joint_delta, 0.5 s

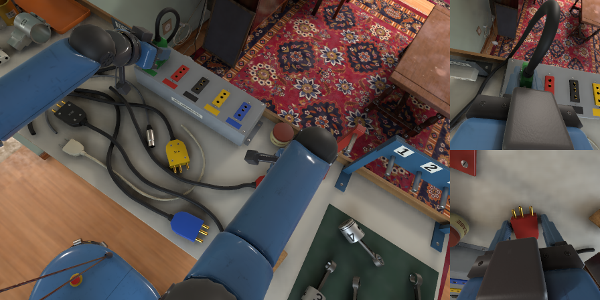R joints 2 41 41 0 -81 53, 657 -238 894, 0 -1 -100, -82 -57 0, 65. L joints -3 22 72 -8 -43 10, 744 201 974, 78 5 -63, 6 -100 0, 22. Torso joints 789. Camera 392 -179 1485, 40 15 -90, 58 -80 13

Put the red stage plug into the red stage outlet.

R499507484499507501471 L501501509502493498512
